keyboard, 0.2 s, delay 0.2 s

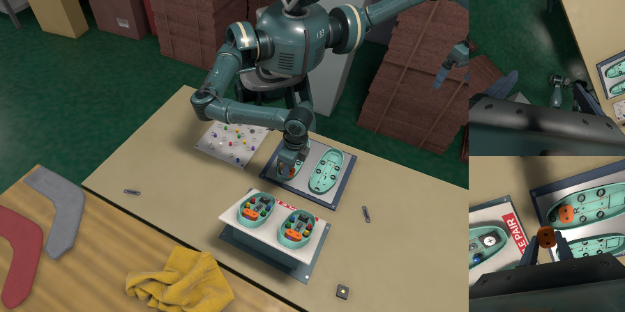R 164 805 607, -1 100 1, 53 0 85, 33. L 673 627 810, -1 100 0, -96 -1 -29, 110. Base. Camera 897, -1 77 63, 100 1 0

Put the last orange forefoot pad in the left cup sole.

R> d39 f14 s1 q1 x10
